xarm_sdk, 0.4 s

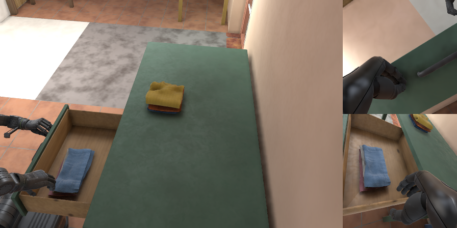R 393 -155 842, -7 5 -100, 58 82 0, 43, tips 15 18 125, 21 76 125, 4 75 125, -12 75 122, -27 78 110. L 218 243 702, 83 -18 -53, -53 5 -85, 0, tips 15 -44 124, 22 -54 126, 4 -50 125, -13 -51 122, -27 -53 109. Base. Camera 967 -752 1878, -7 73 -68, 99 12 2
right.set_servo_cartesian([392.7, -154.9, 842.1, -179.9, -5.0, 144.7])
right.set_gripper_position(378)
right.move_thumb(15.2, 17.9, 124.6)
right.move_index(20.7, 75.7, 125.2)
right.move_middle(4.2, 75.4, 125.3)
right.move_ring(-12.4, 75.4, 121.6)
right.move_little(-27.2, 77.5, 109.7)
left.set_servo_cartesian([218.1, 242.7, 701.6, -122.1, -3.2, -100.3])
left.set_gripper_position(0)
left.move_thumb(15.2, -44.3, 123.8)
left.move_index(21.6, -54.2, 125.7)
left.move_middle(4.2, -49.9, 125.3)
left.move_ring(-12.7, -50.8, 121.9)
left.move_little(-27.0, -53.4, 109.4)
base.move(0.0, 0.0, 0.0)

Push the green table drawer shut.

right.set_servo_cartesian([392.7, -155.1, 842.2, -179.8, -5.0, 144.7])
right.set_gripper_position(370)
right.move_thumb(15.1, 18.1, 124.5)
right.move_index(20.7, 75.9, 125.2)
right.move_middle(4.2, 75.4, 125.2)
right.move_little(-27.6, 77.1, 109.1)
left.set_servo_cartesian([221.3, 243.1, 698.4, -121.9, -3.2, -99.6])
left.move_thumb(15.2, -46.6, 123.1)
left.move_index(21.2, -51.3, 124.7)
left.move_middle(4.3, -49.3, 125.0)
left.move_ring(-12.7, -51.5, 121.9)
left.move_little(-27.0, -53.9, 109.4)
